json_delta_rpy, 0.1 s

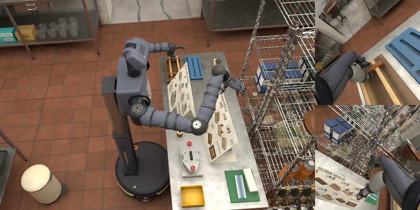R 607 -85 488, 0 0 -100, 100 0 0, 96, tips 15 -12 123, 21 106 124, 4 106 125, -13 107 122, -28 104 102. L 319 653 73, 3 -14 -99, -3 -99 13, 7, tips 15 -35 126, 21 -58 124, 3 -57 122, -10 -40 67, -21 -39 60. Base. Camera 196 -1121 1758, -2 61 -79, 100 -4 -5

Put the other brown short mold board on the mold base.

{"left": {"position": {"x": 0.0, "y": 0.1, "z": 0.5}, "grip": 0.10, "thumb": {"thumb_x": 0.0, "thumb_y": 2.3, "thumb_z": 0.1}, "index": {"index_x": 0.1, "index_y": -2.1, "index_z": 0.0}, "middle": {"middle_x": -0.4, "middle_y": -2.1, "middle_z": 0.1}}}
